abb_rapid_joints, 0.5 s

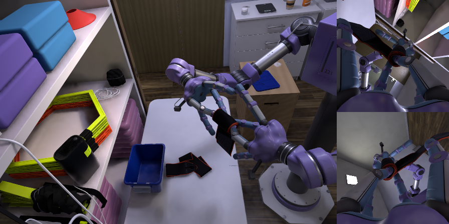R joints 53 14 74 139 -127 -108, 682 -125 546, 0 98 -22, -99 -3 -16, 3, tips 0 -12 182, 115 0 177, 1 11 183, -116 0 177. L joints 52 -6 78 115 -120 -110, 678 -54 546, 0 -97 -22, 98 -4 17, 3, tips 0 12 181, 135 0 167, 0 -10 183, -139 0 164. Camera 1078 303 1140, -30 -66 -69, -83 54 -15
T_ROB_R: MoveAbsJ [53.3,14.4,74.1,138.5,-126.9,-107.9], vmax, fine, tool0;
T_ROB_R: g_MoveTo 2.7;
T_ROB_R: Set_thumb [0.0,-11.7,182.1];
T_ROB_R: Set_index [115.3,0.1,177.1];
T_ROB_R: Set_middle [0.6,10.7,183.3];
T_ROB_R: Set_ring [-116.2,-0.1,177.1];
T_ROB_L: MoveAbsJ [51.9,-6.1,78.2,114.8,-119.7,-109.6], vmax, fine, tool0;
T_ROB_L: g_MoveTo 2.7;
T_ROB_L: Set_thumb [0.0,12.0,180.8];
T_ROB_L: Set_index [135.0,0.1,166.9];
T_ROB_L: Set_middle [0.1,-10.3,183.1];
T_ROB_L: Set_ring [-138.9,-0.3,163.6];

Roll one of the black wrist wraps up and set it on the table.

T_ROB_R: MoveAbsJ [53.3,14.3,74.1,138.5,-126.9,-107.9], vmax, fine, tool0;
T_ROB_R: g_MoveTo 0.0;
T_ROB_R: Set_thumb [0.0,3.5,174.0];
T_ROB_R: Set_index [115.1,0.1,177.1];
T_ROB_R: Set_middle [-0.5,-8.1,173.5];
T_ROB_R: Set_ring [-115.8,-0.1,177.3];
T_ROB_L: MoveAbsJ [52.1,-5.9,77.6,114.9,-119.6,-110.0], vmax, fine, tool0;
T_ROB_L: g_MoveTo 0.0;
T_ROB_L: Set_thumb [0.0,-0.1,174.2];
T_ROB_L: Set_index [124.0,0.1,173.1];
T_ROB_L: Set_middle [0.0,7.6,173.7];
T_ROB_L: Set_ring [-123.7,-0.3,173.9];
